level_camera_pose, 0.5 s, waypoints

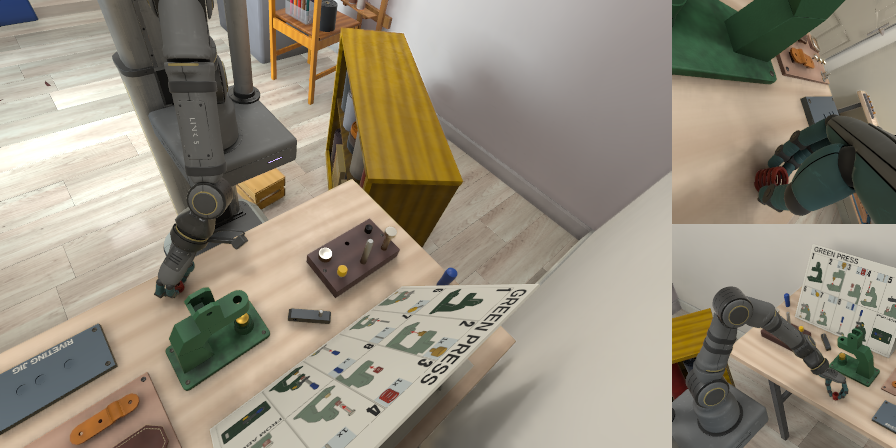R -239 651 308, -22 97 11, -46 0 -89, 16, tips 13 25 105, 20 53 106, 6 53 106. Base. Camera 672, 10 80 60, 99 -12 0
R440663327478597511454500411016t500500500i500500500m500500500 B500500500

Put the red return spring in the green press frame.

R443657327478597510460500408001t501510497i500496499m500497499
